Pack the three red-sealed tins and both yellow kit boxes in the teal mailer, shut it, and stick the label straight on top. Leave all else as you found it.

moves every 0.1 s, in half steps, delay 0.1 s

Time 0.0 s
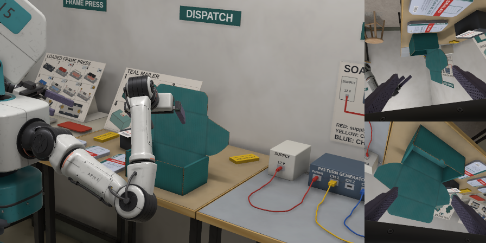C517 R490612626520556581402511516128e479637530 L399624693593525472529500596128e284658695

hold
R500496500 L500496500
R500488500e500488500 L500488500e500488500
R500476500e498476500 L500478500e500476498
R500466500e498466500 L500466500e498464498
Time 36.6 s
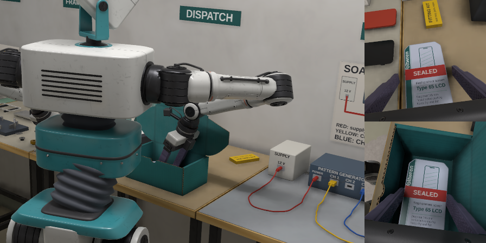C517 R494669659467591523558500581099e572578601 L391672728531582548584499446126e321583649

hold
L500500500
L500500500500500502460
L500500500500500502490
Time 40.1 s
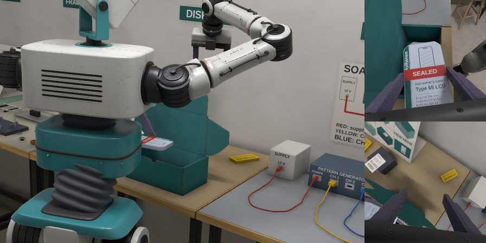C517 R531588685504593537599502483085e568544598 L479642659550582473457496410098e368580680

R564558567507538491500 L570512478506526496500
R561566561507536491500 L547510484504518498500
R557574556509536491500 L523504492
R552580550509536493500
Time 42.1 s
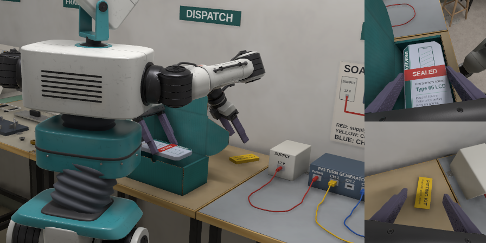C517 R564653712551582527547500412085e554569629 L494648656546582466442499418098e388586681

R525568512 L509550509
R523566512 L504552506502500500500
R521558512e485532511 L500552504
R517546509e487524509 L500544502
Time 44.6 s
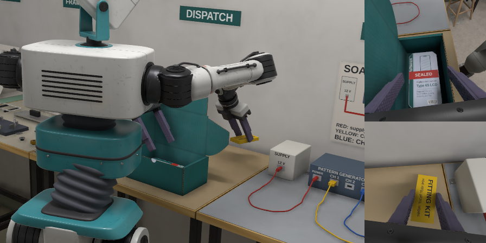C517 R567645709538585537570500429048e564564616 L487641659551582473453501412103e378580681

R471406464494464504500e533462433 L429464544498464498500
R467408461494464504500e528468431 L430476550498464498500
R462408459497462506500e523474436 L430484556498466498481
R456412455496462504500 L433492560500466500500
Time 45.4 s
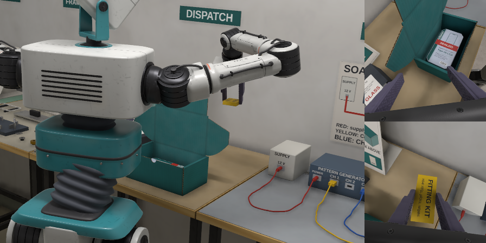C517 R548606690508588546597503477048e573554590 L457635686560580504506500400089e342575670

R435430445498462502500 L438518581500464500500
R431436443498462504500 L441520585502462500500
R425442442498462504500e500488478 L443522587502464498500
R421450442498462504500e499484482 L445524591500464498500
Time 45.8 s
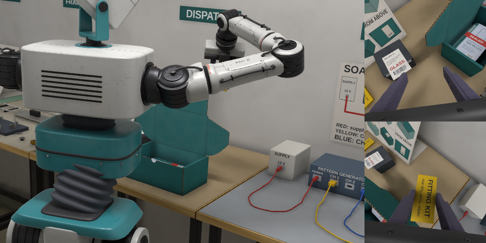C517 R535593679495588546600505501048e574553585 L445638702558579519530500405084e336576666

R419458442498462502500 L448524595500464500500
R419468442500462502500 L452524596502464500500
R417480441500462502500 L454524598502464500500
R417498443500462504500 L458520600502464498500
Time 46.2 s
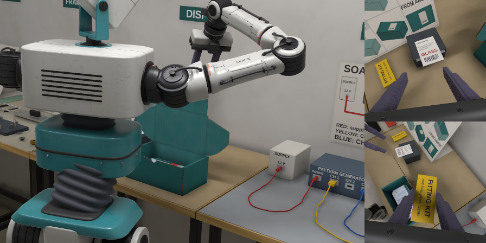C517 R515584664480588543594505533048e574550581 L433644726551579535558500418084e335578664

R417516449502462504500 L460518602502464498500
R422538454502462504500 L464516601502464500500e530506522
R428558460504464504500e504514496 L470512599502464500500e534502527
R441578469506466503500 L477508580502472500500
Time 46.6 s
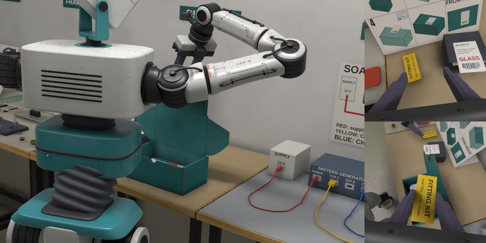C517 R498592654468587538582505558048e575553580 L425648748540578548578499437084e341580669

R454590480506470503500 L483506556502480502500
R469600491506476501500 L492502529
R482604499506480501500 L499500510500496500500
R492606505506482501500
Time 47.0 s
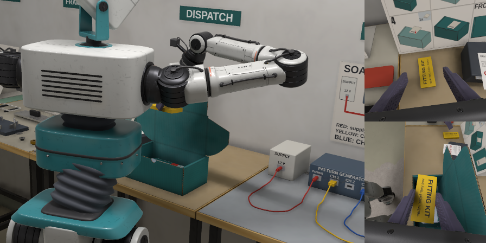C517 R491614652459584535569503573048e577561580 L422649756535578552583500444084e345581671

R499606510506486501500e502530504
R505604516504488502500
R509598517504490502500
R509582513504492500500
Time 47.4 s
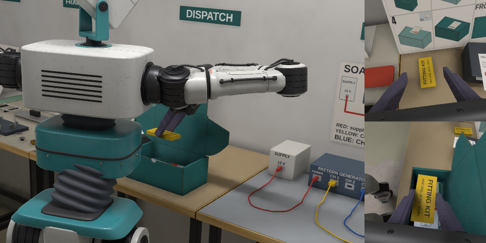C517 R491636654454582533560502580048e577568582 L422649756535578552583500445084e345581671

R507558509504494500500
R504530506
hold
R502502500
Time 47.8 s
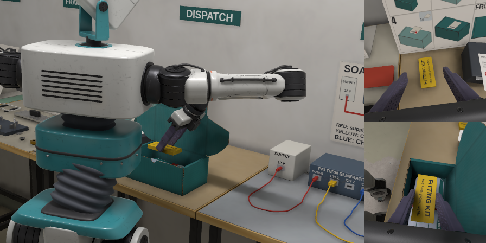C517 R492644656453582533558500581048e577570584 L422649756535578552583500444084e345581671

hold
R502504500 L502502500
R502520506 L507518507
R505538512 L511540515
R507552511 L516558523
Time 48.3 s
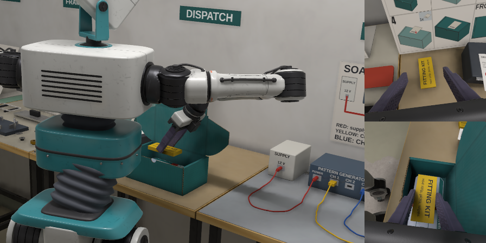C517 R492646656453582533558500581048e577571584 L423650757535578552583500445084e346582671

R505556508e496510520 L518566527
R502550502 L518564525
R500540500500500500514 L516558523
R500522500 L511546517
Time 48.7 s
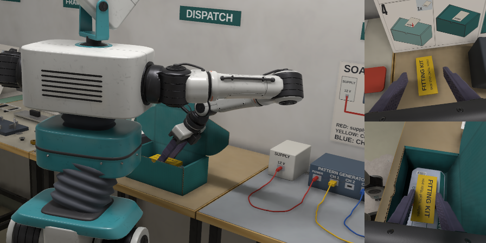C517 R493658658453582533558500581048e576574589 L427664762535578552583500444084e354589674

L509534513502500500460
L505520510502500500460
L502510504500500500460
L500504502
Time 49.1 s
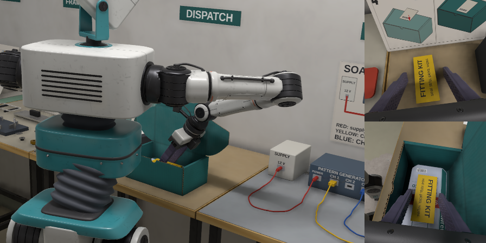C517 R493661658453582533558500581062e576575589 L429672765535578552583500444084e361594675

hold
L500498500500500500460
L500498500500500500460
L500498500500500500490
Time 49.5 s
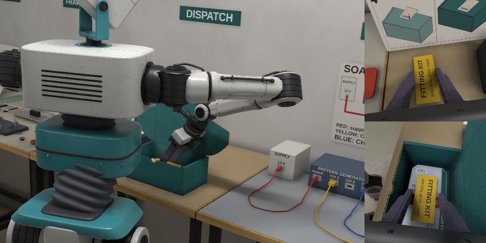C517 R493661658453582533558500581062e576575589 L429673765535578552583500444049e361594675

L500500500500500500490
L500500500500500500490
hold
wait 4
R500470498 L503472492502504500500e484478501
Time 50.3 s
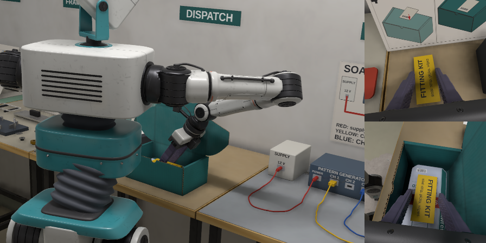C517 R493661658453582533558500581062e576575589 L429673765535578552583500444048e361594675

R500438496 L506444477502510500500
R499414488500500496500 L510432451500522502500
R502402478496498494500 L516432426498532502500
R511400469493498493500 L519434412498536500500
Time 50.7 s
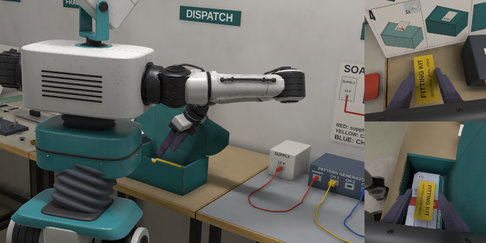C517 R493646656455583533558500581062e577571585 L431661758540578548576501435048e354588674

R521402460491500491500 L520438406498538500500
R529404458489500489500e499470466 L522446402496538500500e454472478
R533406459487496487500 L524452398494536499500e462476479
R541408464489494487500 L525458396494534499500e468482481
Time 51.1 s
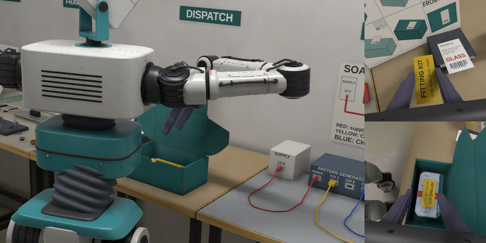C517 R499621646462589526557500582062e577564575 L436647734553578533553500415048e340580668

R550410468489494487500 L527462393494534499500e472484482
R562416475489492489500 L531468391494534499500
R573424484489490489500 L535476391494534499500
R588440497491486491500 L539482390494534499500
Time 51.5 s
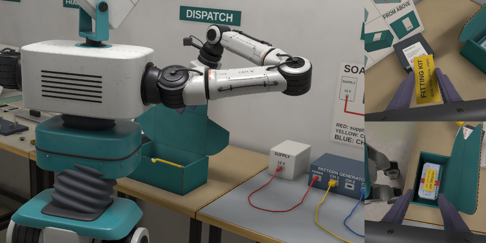C517 R513603641469593518553501585062e577561571 L442639710559579516530497405048e336578665

R597460512493484493500 L541486390494534499500
R601488528496484494500 L547490394494534499500
R596514542498484498500 L554494397494536499500e526498520
R585540553502486502500 L560500403496536498500
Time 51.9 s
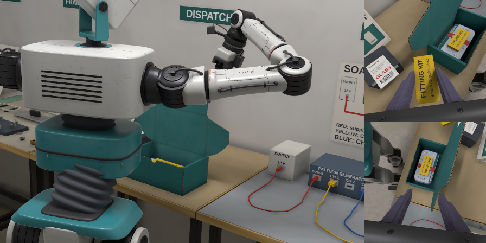C517 R534599646470595511542503591062e577562572 L452637687562579497504493400048e339578667

R573558558504488504500 L565504406498536498500
R559570563504492506500 L571510414500538496500
R545578564505496508500e500506526 L576512423502538496500
R531586564507498509500e499504532 L581514435502536498500
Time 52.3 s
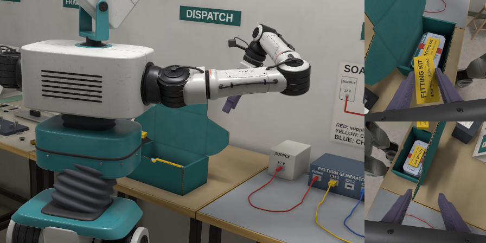C517 R546613659463592511535503594062e577564577 L468639667560577479475493403048e353581675

R521592564509500511500 L584516443504536498500
R509594563509504511500 L587518455506536496500e600516524
R497596560509506511500 L583518465508534495500
R485596557509508513500 L568514474508526497500
